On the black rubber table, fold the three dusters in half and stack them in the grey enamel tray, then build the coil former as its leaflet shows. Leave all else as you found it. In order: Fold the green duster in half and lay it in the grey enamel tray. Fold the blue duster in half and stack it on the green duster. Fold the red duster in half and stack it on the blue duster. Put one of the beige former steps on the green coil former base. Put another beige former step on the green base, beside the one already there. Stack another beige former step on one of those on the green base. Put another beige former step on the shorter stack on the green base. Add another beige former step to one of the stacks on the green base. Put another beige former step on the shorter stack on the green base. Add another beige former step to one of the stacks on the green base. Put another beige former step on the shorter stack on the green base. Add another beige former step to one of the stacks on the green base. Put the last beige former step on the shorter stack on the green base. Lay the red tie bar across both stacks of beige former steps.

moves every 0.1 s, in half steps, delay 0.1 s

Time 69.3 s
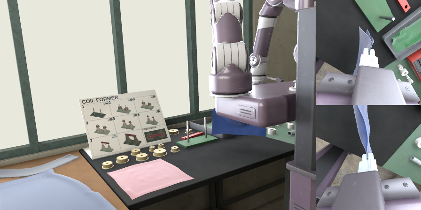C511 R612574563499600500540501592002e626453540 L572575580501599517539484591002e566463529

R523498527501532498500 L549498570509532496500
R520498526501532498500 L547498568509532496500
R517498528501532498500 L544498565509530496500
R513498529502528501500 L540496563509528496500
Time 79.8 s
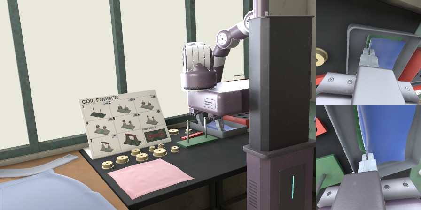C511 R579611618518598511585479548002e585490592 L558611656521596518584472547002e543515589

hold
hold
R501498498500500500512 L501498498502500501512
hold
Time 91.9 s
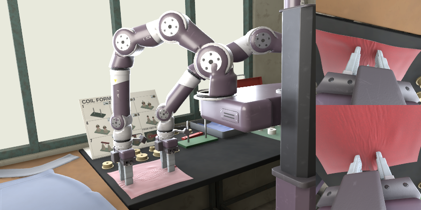C511 R503616514500600500450500587033e555512509 L465617490500600500450501587033e478491486

hold
hold
R505504497500500500494 L502504501500500500493
hold
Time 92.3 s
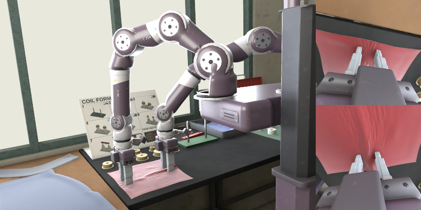C511 R503616514499600500450500587027e555512509 L465617490500600500450501586027e478491486

L502502499
hold
R504504499501500498493 L502502501502500501493
hold
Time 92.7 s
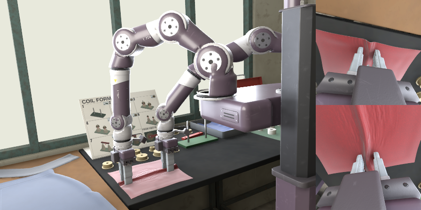C511 R503616514500600500450500587021e555512508 L465617490500600500450500586021e478491486

hold
hold
R504504499498500499494 L502502501500500500495
hold
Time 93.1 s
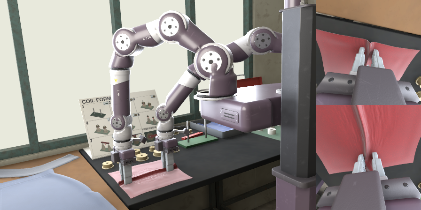C511 R503616514500600500450500587016e555512509 L465617490500600500450500586016e478491486

L500504500
hold
R504504499500500500494 L500502500500500500493
hold
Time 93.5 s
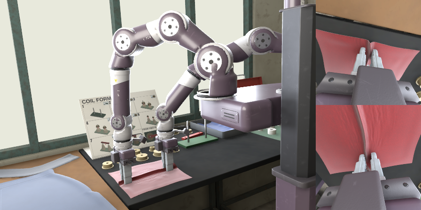C511 R503616514500600500450500587010e555512509 L465617490501600500450500586010e478491486

hold
R504506499
R504506499500500500497 L502502501499502502496
hold
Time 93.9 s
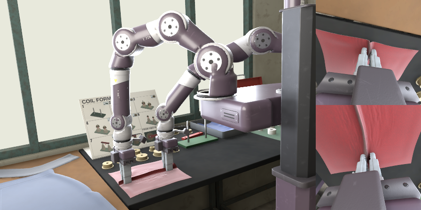C511 R503616514500600500450500587008e555512509 L465617490500600500450500587004e478491486

R507504498 L502502501500500500503
hold
L502504501500500500495
hold
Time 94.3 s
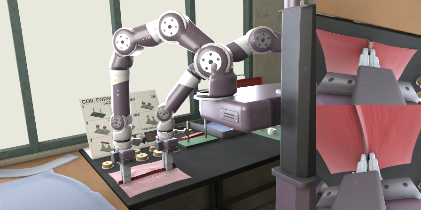C511 R503616514499600500450499587008e555512509 L465617490500600500450500587002e478491486

L502502499
hold
hold
hold
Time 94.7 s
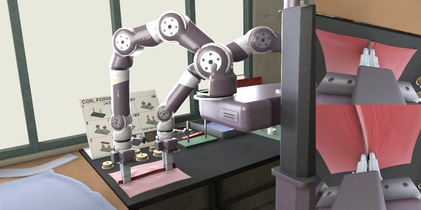C511 R503616514499600500450500587008e555512509 L465617490500600500450500587002e478491486

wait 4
R504506499
L502504499
R504504499
L502502499
hold
hold
L502504499
hold
L502502499
hold
hold
hold
L502504499
hold
L502502499
hold
hold
L502504499
hold
L502502499
hold
hold
hold
L502504499
hold
hold
L502502499
hold
hold
hold
L502504499
hold
L502502499
hold
hold
hold
L502504499
hold
L502502499
hold
hold
L502504499
hold
hold
R504488499 L502486499
R504470499 L502470499
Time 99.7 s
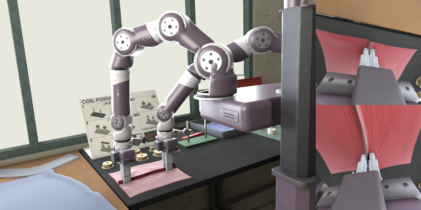C511 R503616514500600500450500587007e555511509 L465617490500600500450500587002e478490486

R502458499500500500495 L502458501
R505456497 L504456501
R504456499 L504456499
R502456499 L504458499
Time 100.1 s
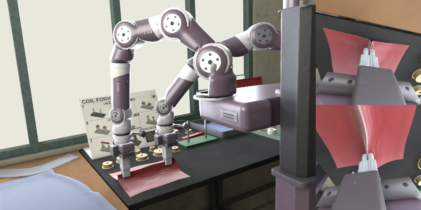C511 R503608514500600500450500587002e555503508 L465609490500600500450500587002e481482485

R501458498 L502458501
R501458498 L502458501
R502458499 L504458499
R502458499 L504458499
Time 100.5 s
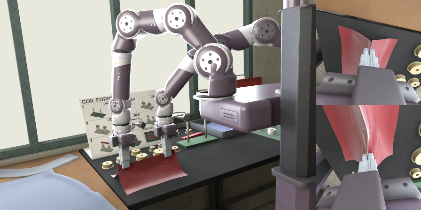C511 R503599514500600500450500587002e557496508 L465600490500600500450500587002e484474484

R502458499 L504458499
R500458500 L502458501
R502458499 L502458501
R502460499 L502460499
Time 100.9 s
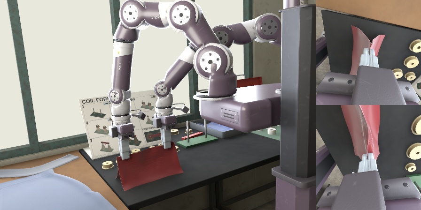C511 R503591514500600500450500587002e558490508 L465592490500600500450500587002e488467483

R502474499 L502474499
R502490499 L502490499
hold
hold
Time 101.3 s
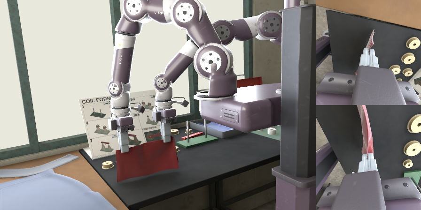C511 R503587514500600500450500587002e559488508 L466587490500600500450500587002e490465482

hold
hold
L504498499
L504498499
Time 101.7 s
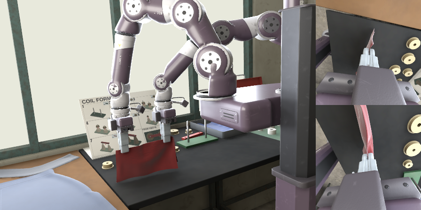C511 R503587514500600500450500587002e559488508 L466588490500600500450500587002e490465482

hold
hold
hold
R502486499500496500500 L502484501502496501500
